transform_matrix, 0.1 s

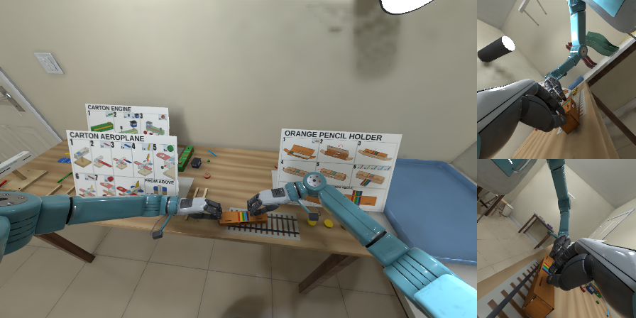R 462 -38 55, -6 49 -87, -11 86 49, 3, tips 15 38 125, 21 55 125, 4 55 125. L 448 95 44, 8 -67 -74, -8 73 -68, 1, tips 15 -38 124, 21 -55 125, 5 -51 123. Base. Head 3 41. Camera 160 5 570, 75 4 -66, 5 -100 0
right matrix: -0.993 -0.106 -0.057 0.462 -0.120 0.863 0.491 -0.038 -0.003 0.495 -0.869 0.055; gripper: 0.003; thumb: 0.015 0.038 0.125; index: 0.021 0.055 0.125; middle: 0.004 0.055 0.125
left matrix: -0.993 -0.085 0.084 0.448 -0.119 0.731 -0.672 0.095 -0.004 -0.677 -0.736 0.044; gripper: 0.001; thumb: 0.015 -0.038 0.124; index: 0.021 -0.055 0.125; middle: 0.005 -0.051 0.123
base: 0.000 0.000 0.000
head: 0.050 0.720

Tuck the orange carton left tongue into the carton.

right matrix: -0.993 -0.107 -0.058 0.462 -0.121 0.862 0.493 -0.037 -0.002 0.496 -0.868 0.056; gripper: 0.007; thumb: 0.015 0.034 0.125
left matrix: -0.993 -0.084 0.081 0.447 -0.116 0.730 -0.673 0.093 -0.003 -0.678 -0.735 0.044; gripper: 0.004; thumb: 0.015 -0.039 0.124; index: 0.022 -0.055 0.125; middle: 0.004 -0.061 0.128
